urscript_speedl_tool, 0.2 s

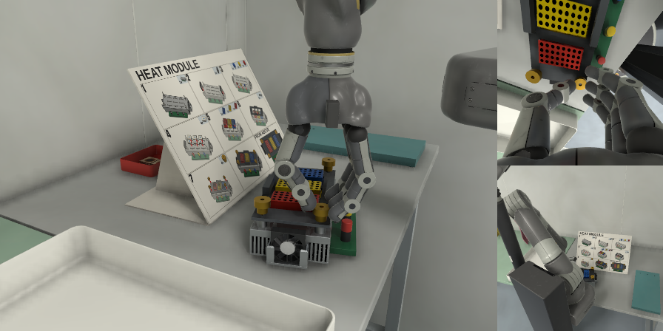R 105 256 549, 0 100 0, 100 0 -8, 16, tips 0 -20 176, 30 17 178, 0 20 178, -30 17 178. Base. Camera 361, 0 35 94, 100 0 0

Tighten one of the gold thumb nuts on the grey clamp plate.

speedl(in_tool([-0.001, -0.002, 0.000, 0.00, 0.00, 1.99]), a=5)
rq_move(252)
set_thumb([0.000, 0.000, 0.000])
set_index([0.000, 0.000, 0.000])
set_middle([0.000, 0.000, 0.000])
set_ring([0.000, 0.000, 0.000])
set_base([0.000, 0.000, 0.00])
